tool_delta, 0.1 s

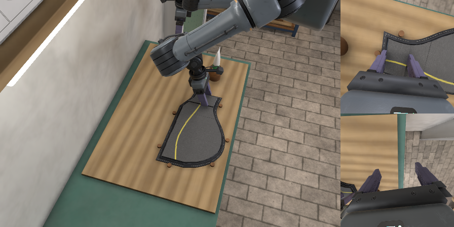R 70 976 1305, -5 100 -1, 13 2 99, 94. L 182 1069 955, 33 94 -12, -29 -2 -96, 57. Base. Camera 1111, 2 78 63, 100 -3 0

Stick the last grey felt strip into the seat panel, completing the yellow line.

R500501500 L499498501498500499490 B500500500
